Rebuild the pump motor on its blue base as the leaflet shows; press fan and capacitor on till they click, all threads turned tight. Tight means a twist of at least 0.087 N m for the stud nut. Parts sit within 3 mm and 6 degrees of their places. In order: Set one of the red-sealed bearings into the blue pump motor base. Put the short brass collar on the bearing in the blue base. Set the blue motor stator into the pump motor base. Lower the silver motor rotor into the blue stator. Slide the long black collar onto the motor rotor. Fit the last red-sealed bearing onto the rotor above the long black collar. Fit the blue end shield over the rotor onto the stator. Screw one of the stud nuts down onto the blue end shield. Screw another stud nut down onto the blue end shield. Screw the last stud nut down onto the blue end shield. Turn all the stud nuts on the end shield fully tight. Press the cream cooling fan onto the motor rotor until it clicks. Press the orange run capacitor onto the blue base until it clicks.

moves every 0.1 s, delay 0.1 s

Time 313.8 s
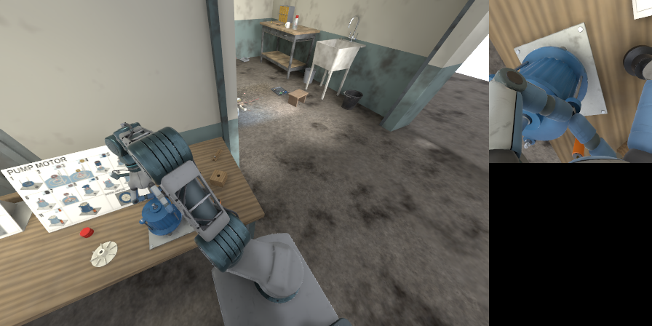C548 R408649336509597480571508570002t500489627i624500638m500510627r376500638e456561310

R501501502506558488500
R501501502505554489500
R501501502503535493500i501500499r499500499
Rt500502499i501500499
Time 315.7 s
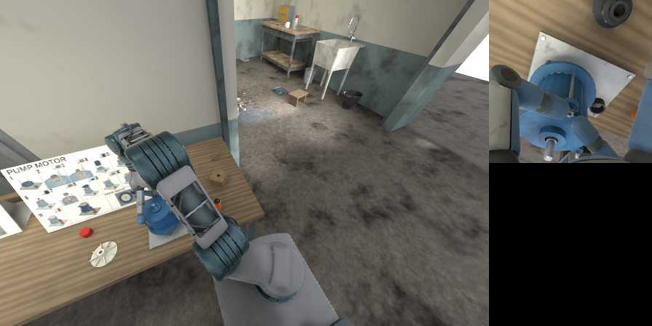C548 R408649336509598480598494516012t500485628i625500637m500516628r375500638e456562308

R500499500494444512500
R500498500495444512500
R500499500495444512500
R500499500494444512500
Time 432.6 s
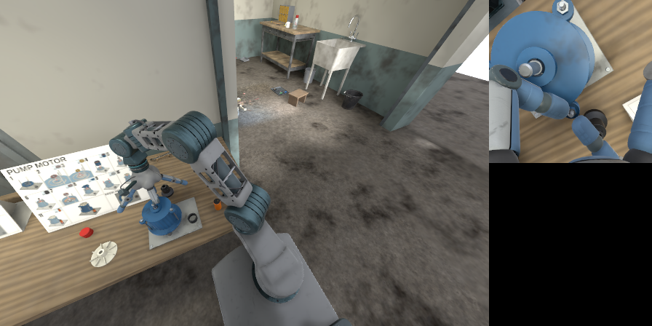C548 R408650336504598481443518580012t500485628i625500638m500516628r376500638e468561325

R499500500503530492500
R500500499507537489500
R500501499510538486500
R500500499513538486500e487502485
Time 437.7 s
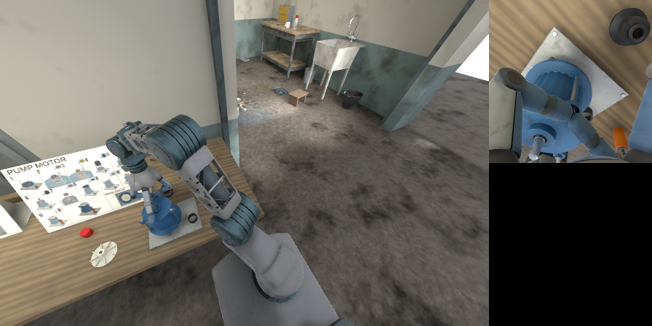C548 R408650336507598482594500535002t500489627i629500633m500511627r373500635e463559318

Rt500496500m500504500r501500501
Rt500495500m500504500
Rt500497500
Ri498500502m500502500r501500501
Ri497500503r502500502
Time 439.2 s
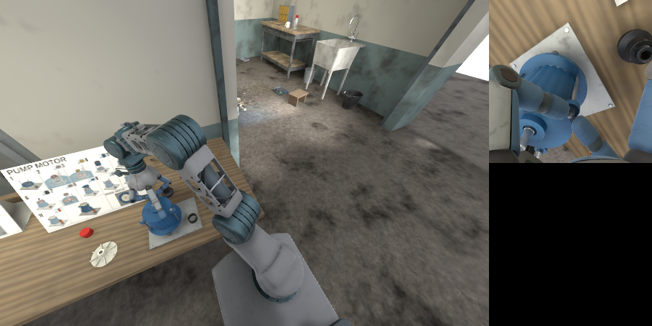C548 R408650336509598484574504567011t500485627i625500637m500515627r375500638e463560319

R500500500503462497500
R500499499502476498500
R500500499501491499500
R501500500
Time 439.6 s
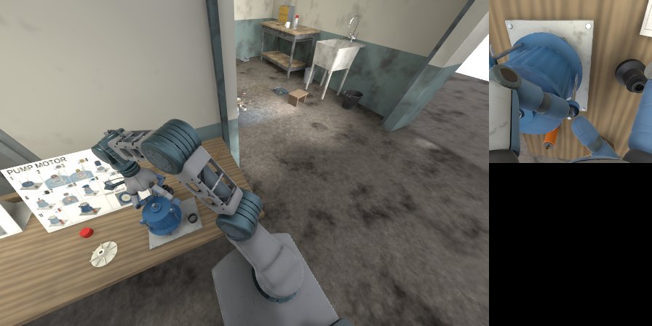C548 R408650336518598493533501594011t500485627i625500637m500515627r375500638e460561317

hold
hold
Rt500505500m500495500
hold
Rt500505500m500495500
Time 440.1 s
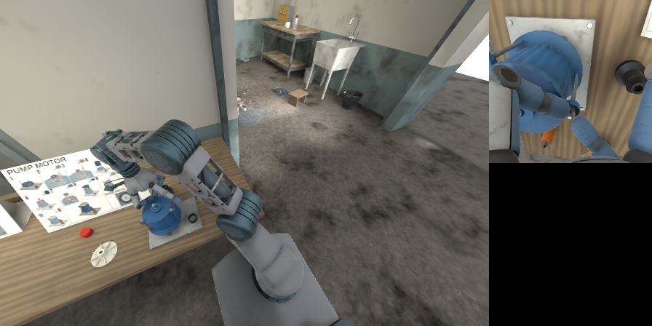C548 R409650336518598494532500595010t500486627i625500637m500515627r375500638e460561316

Rt500505500m500495500
Rt500501499i499500501m500498498r501500501
Rt500504495i495500505m500492492r503500503
Rt500507490i493500506m500487485r507500506
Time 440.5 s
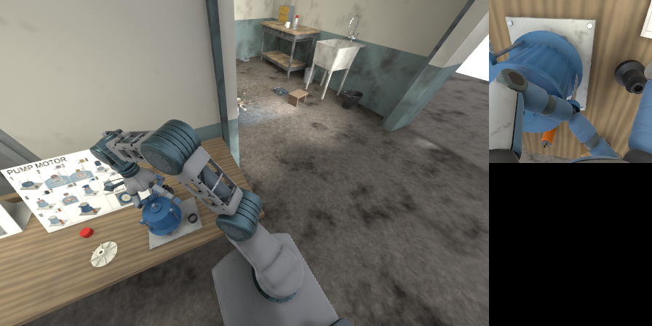C548 R408650336518598494532500595002t500490629i624500638m500511629r375500638e460561316

Rt500509490i493500506m500486485r507500506
Ri493500505r507500506
Ri493500505r507500505
Ri493500505r507500505
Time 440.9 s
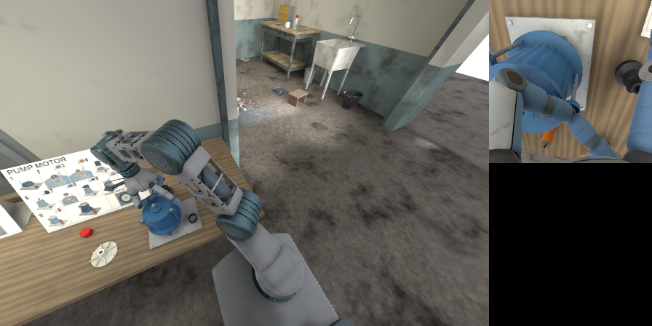C548 R409650336518598494532500595002t500490627i617500644m500510627r382500644e460561316

Ri493500505r507500505
Ri493500505r507500505
Rt500509492i507500494r495500495
Ri509500493r493500495
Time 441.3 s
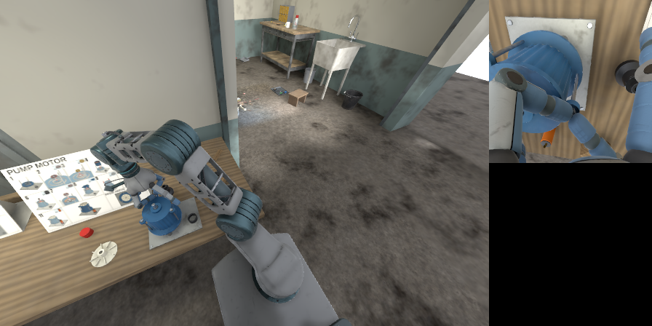C548 R409650336518598494532500595002t500490627i609500650m500510627r391500650e460561316

Ri509500493r492500494
Ri511500491r490500492
Ri510500491r493500494
Rr493500494
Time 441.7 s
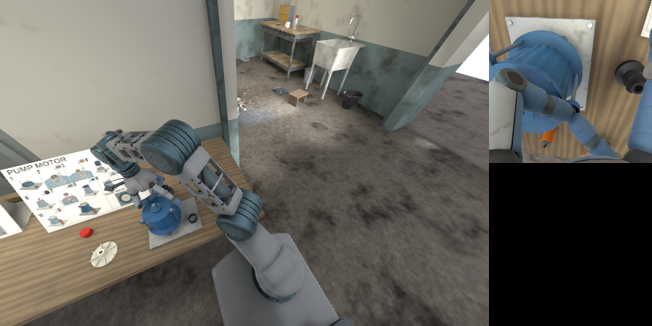C548 R409650336518598494532500595002t500490627i618500643m500510628r382500644e460561316

Rr494500495
hold
hold
hold
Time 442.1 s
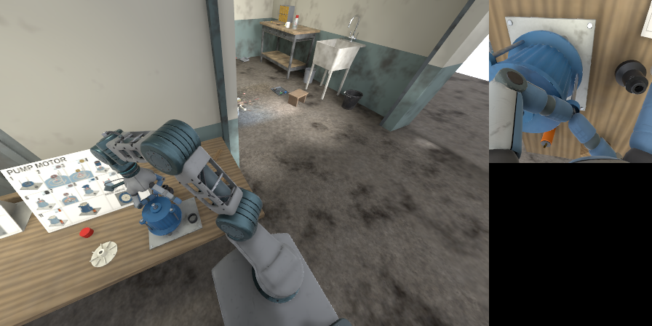C548 R409650336518598494532500595002t500490627i624500637m500510628r374500636e460561316

R500499500500515500500
R500499500500530500500
R500499500500533500500
R500500500500528500500
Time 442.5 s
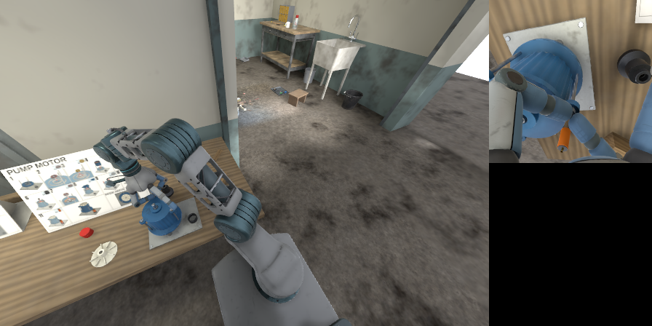C548 R408650336516598489556500583002t500489628i624500637m500511628r374500636e460561317

R500500500500525500500e504499504
R500500500500524500500
R500500500500524500500
R500500500500522500500
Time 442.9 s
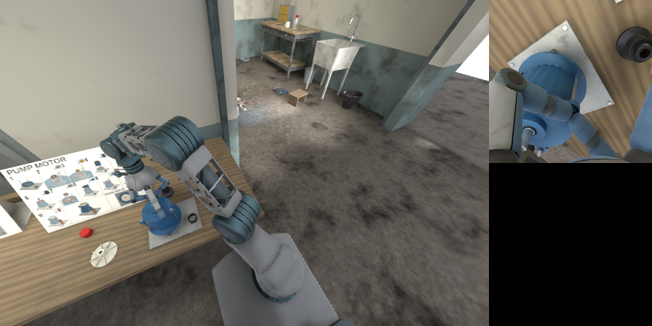C548 R408650336511598484582500557003t500489628i624500637m500511628r374500636e462560318

R500500500500514500500
hold
hold
hold
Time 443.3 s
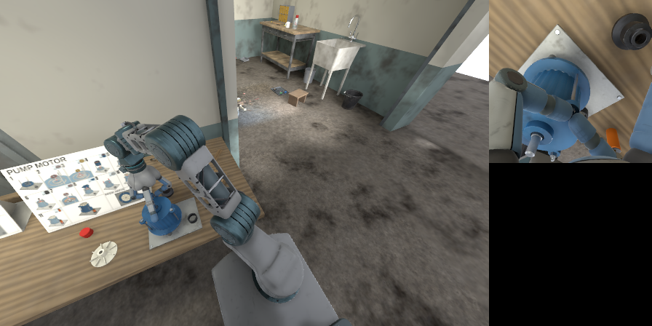C548 R408650336508598483590500543002t500489628i624500637m500511628r374500636e462559318

Rt500505496i501500499m500492493r498500498
Rt500501500i501500500m500500499r500500499
Rt500498500i501500500m500502500r500500501
Rt500495500i499500500m500505500
Ri500500499
Ri499500500
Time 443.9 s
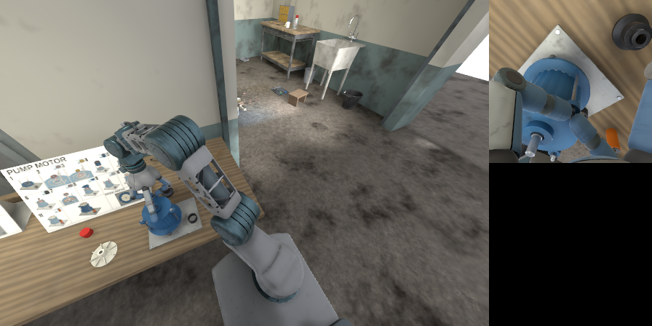C548 R408650336508598483590500543006t500488628i625500637m500513628r374500636e462559318

Rr501500501
Rt500500499i500500501
Rt500500499i501500499m500500499r501500501
Ri500500501r501500501
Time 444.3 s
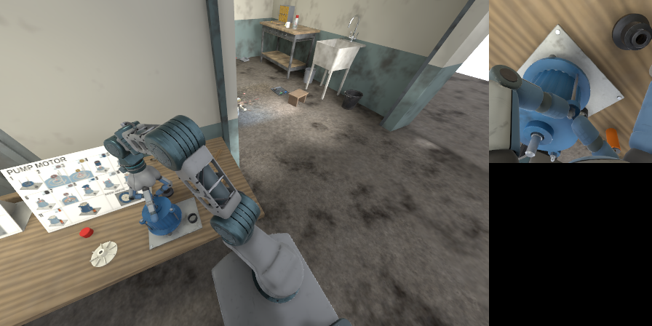C548 R408650336508598483590500543012t500485628i624500638m500516628r375500637e462559318

Ri501500500r501500501
hold
hold
R500491500
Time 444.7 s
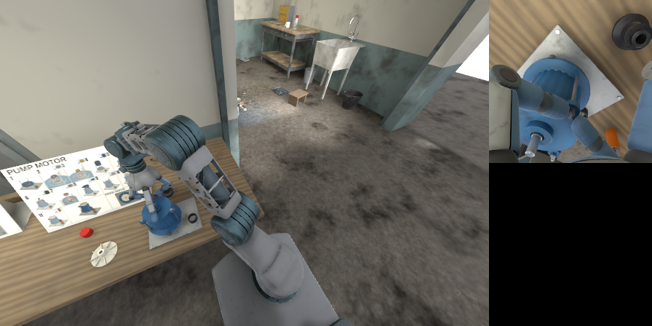C548 R408650336508598483590500543012t500485628i624500638m500516627r375500638e462559318

R500482500502500501500
R500475500509500504500
R500474498515497507500
R500481492513483507500
